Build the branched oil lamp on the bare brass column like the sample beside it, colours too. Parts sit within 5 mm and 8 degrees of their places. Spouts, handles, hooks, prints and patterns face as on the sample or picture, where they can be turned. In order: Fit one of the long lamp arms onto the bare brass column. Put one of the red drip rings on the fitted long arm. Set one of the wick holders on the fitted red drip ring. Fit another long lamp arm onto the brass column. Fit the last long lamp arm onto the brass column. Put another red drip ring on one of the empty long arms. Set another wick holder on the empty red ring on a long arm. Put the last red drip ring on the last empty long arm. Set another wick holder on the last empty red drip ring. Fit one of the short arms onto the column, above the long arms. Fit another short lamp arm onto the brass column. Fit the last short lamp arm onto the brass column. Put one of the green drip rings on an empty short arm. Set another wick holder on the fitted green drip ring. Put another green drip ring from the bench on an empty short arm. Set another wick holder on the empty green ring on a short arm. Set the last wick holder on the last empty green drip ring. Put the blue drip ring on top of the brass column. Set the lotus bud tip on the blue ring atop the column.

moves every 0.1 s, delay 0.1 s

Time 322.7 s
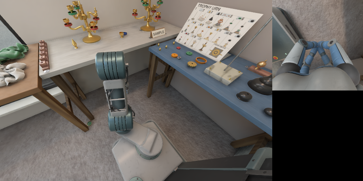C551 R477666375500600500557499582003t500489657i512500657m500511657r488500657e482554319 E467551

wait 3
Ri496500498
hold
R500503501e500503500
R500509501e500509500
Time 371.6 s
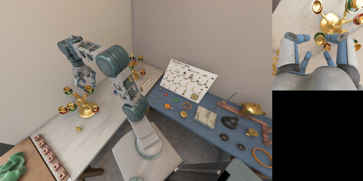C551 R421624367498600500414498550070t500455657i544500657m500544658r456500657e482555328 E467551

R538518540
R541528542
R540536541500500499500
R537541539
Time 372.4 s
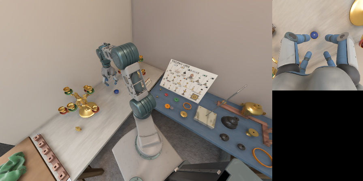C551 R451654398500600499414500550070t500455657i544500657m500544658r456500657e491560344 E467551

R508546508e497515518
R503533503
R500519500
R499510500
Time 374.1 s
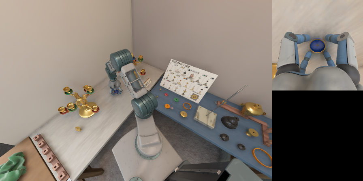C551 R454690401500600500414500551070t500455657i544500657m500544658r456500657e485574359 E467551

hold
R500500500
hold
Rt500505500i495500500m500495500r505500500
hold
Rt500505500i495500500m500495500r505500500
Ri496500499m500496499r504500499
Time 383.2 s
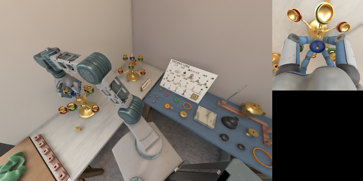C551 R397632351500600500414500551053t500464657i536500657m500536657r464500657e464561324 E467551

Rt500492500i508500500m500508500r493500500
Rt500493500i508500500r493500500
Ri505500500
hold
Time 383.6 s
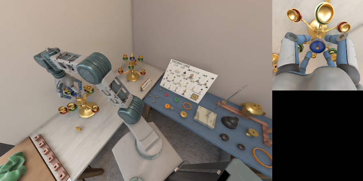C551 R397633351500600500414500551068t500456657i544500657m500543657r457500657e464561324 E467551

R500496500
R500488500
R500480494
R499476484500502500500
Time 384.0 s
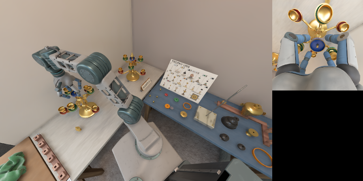C551 R397629351500600500414500551070t500456657i544500657m500545657r456500657e464560324 E467551

R498478469500504500500
R496484452500506500500
R497493441500507500500
R500503437500508500500
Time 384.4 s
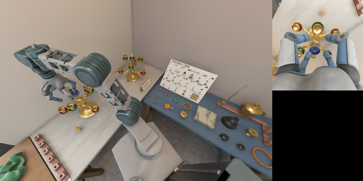C551 R396621335499600500418499557070t500456657i544500657m500545657r455500657e466557317 E467551

R505517442500509499500
R509531450500510499500
R508544462499510500500
R502554475499509500500
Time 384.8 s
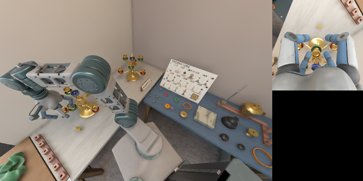C551 R398631312500600501426499567070t500456657i544500657m500545657r455500657e469554308 E467551

R496559487499508500500
R491558496499507500500
R490548501500505501500e476514504
R491534503500503501500
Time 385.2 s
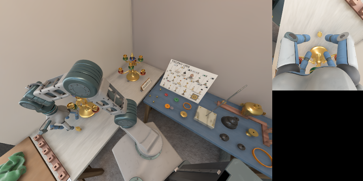C551 R396655307501600500435500576070t500456657i544500657m500545657r455500657e462557305 E467551

R494521503
R496511502
R498505502
hold
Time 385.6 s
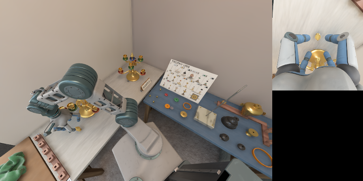C551 R394663307500600500436500577070t500456657i544500657m500545657r455500657e456561306 E467551

hold
hold
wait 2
R501507500t500511500i488500500m500489500r511500500
R501516500
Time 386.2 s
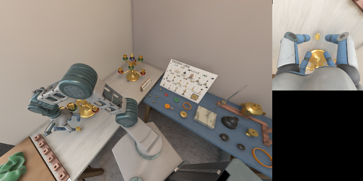C551 R394664308500600500436500577069t500456657i544500657m500544657r456500657e456561307 E467551

R500528500500501500500t500507500i493500500m500493500r507500500
R500536500t500503499i494500498m500494498r506500498
R500537500t500502500i498500500m500497500r503500500
R500532500t500503500i494500499m500495499r505500499
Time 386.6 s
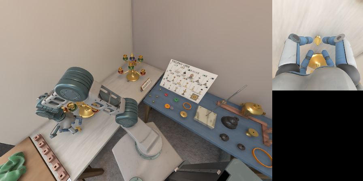C551 R394676308500600500436500577049t500466657i533500657m500534656r466500656e451565307 E467551

R500524500t500507498i489500496m500489497r511500497
R501516500t500501500i498500500m500499500r501500500
R501507500t500504499i494500498m500494498r506500498
Rt500497502i506500503m500505503r495500503
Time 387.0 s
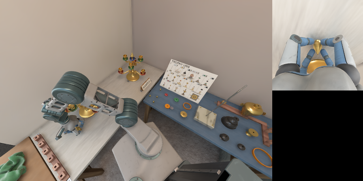C551 R394686308500600500436500577038t500471656i526500655m500527655r473500655e445569307 E467551

R500500500i506500502m500505502r495500502
hold
hold
hold
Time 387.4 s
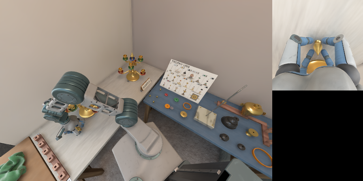C551 R394686308500600500436500577045t500468658i532500657m500532657r468500657e445569307 E467551

Rt500506500i496500500m500496500r504500500
hold
Rt500506499i496500500m500495500r505500500
Rt500506499i496500500m500496500r504500500
Rt500505500i496500500m500496500r504500500
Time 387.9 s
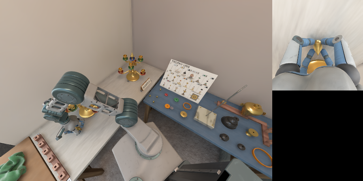C551 R394686308500600500436500577034t500475657i528500657m500527657r473500657e445569307 E467551

Rt500504500i496500500m500496500r504500500
Ri496500500m500495500r504500500
Rt500499500i496500500m500501500r504500500
Ri501500500r505500500
R500500500t500505498i494500497m500492497r506500497
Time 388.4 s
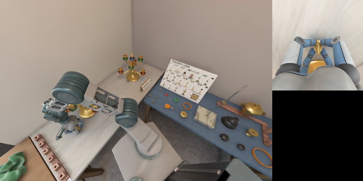C551 R394686308500600500436500577029t500478658i524500658m500526658r477500658e445569307 E467551

Rt500510496i487500494m500485494r512500494
Rt500511495i483500492m500482492r514500492
R500498500r514500493
R500491500
R500480499r514500493
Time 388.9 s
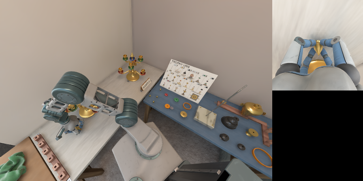C551 R394686308500600500436500577025t500480657i523500657m500524657r479500657e445569307 E467551

R501465495i483500492m500483492
R502451490t500510496m500482492r515500493
R503444488t500511495i482500491m500481491r516500492
R504443489
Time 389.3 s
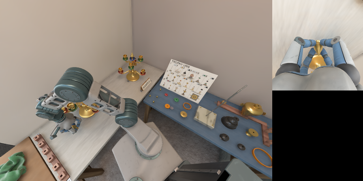C551 R394672306500600500437500577025t500480657i523500657m500524657r479500657e452563305 E467551

R505440499
R506437511
R506437522
R506439527
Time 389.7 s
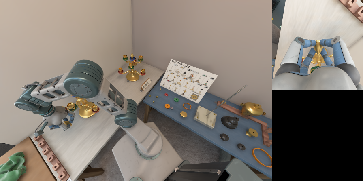C551 R396646305499600500436499577025t500480657i523500657m500523657r479500657e464556305 E467551

R505442532
R505446538
R503456547
R501468555
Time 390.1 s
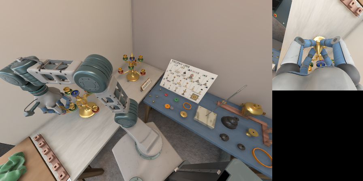C551 R399622318499600500436500577025t500480657i523500657m500523657r479500657e471554309 E467551

R498485559e484508517
R496499558e480509513
R496507545e482508512
R498509531e488506511
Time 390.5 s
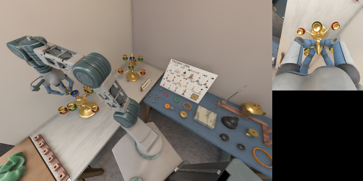C551 R398613342500600500436500577025t500480657i523500657m500523657r479500657e465556315 E467551

R499507519e494504508
R499504509e497502504
R500502503e499501501
Re500500500
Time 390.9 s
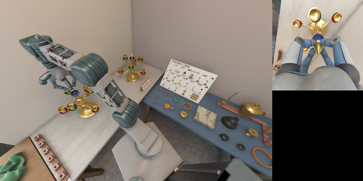C551 R398616351500600500436500577025t500480657i523500657m500523657r479500657e462559319 E467551

hold
hold
hold
R500507499r515500493e503500504
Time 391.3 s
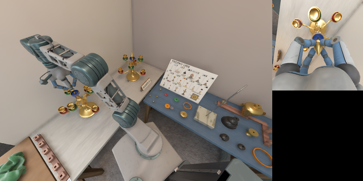C551 R398616351500600500437500577025t500480657i523500657m500523657r479500657e462559319 E467551

R501513499e505499504
R501515500500500501500e505498502
R500514499
R500512499
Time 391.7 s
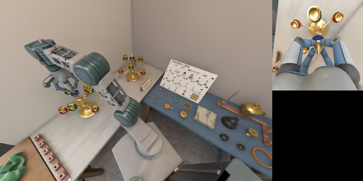C551 R398622351499600500436499577025t500480657i523500657m500523657r479500657e463558320 E467551

R501510501
R501508501
R500507500
hold
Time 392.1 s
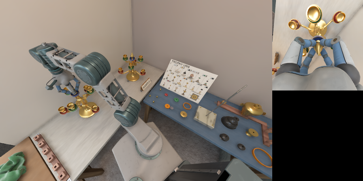C551 R398626351499600500437499577025t500480657i523500657m500523657r479500657e464558320 E467551

R500501500
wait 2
R500501500t500506498i491500497m500490496r508500497
Rt500501500i499500500m500499500r501500500
Rt500498500i502500500m500502500r498500500
R500501500t500496500i504500500m500504500r496500500
Rt500488500i510500500m500510500r489500500
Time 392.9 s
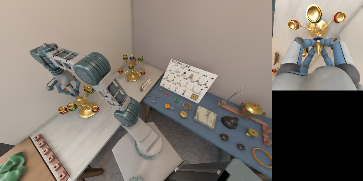C551 R398626351499600500436499577028t500479657i525500658m500525658r478500657e464558320 E467551

Rt500485500i514500500m500513500r486500500
Rt500489500i509500500m500509500
Rm500504500
hold
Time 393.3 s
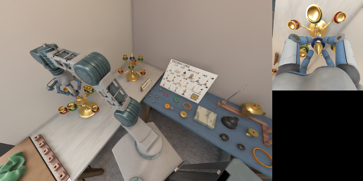C551 R398627351499600500436499577054t500464657i536500658m500537658r465500657e464558320 E467551

hold
R500495500
R500487500
R501478501
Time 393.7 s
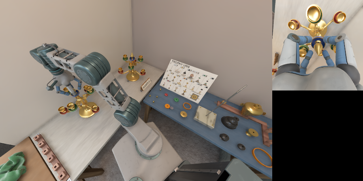C551 R398626351499600500436499577056t500463657i537500658m500537658r463500657e464558320 E467551

R503471503
R508471513
R516479527e505504516
R524488540500500499500e510506524
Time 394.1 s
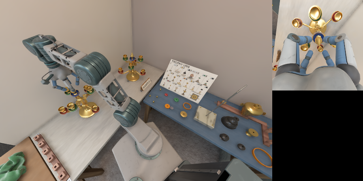C551 R399615353499600501436499577056t500463657i537500658m500537658r463500657e464558321 E467551

R528493547e511505525
R525497542e509504521
R519499531e506503516
R512499520e504503511
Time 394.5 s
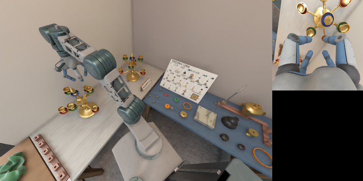C551 R410611371500600500436500577056t500463657i537500658m500537658r463500657e468560330 E467551

R506500511e502502506
R502500505e500501503
Re500500501
hold
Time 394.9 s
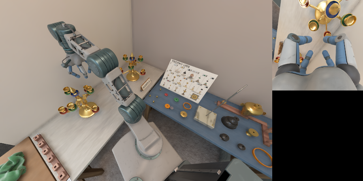C551 R413611377500600500436500577056t500463657i537500658m500537658r463500657e470561333 E467551

hold
hold
hold
hold
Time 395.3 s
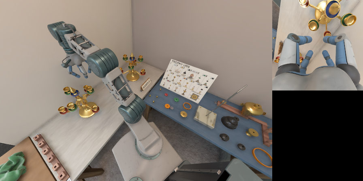C551 R413611377500600501436499577056t500463657i537500658m500537658r463500657e470561334 E467551

hold
hold
hold
hold
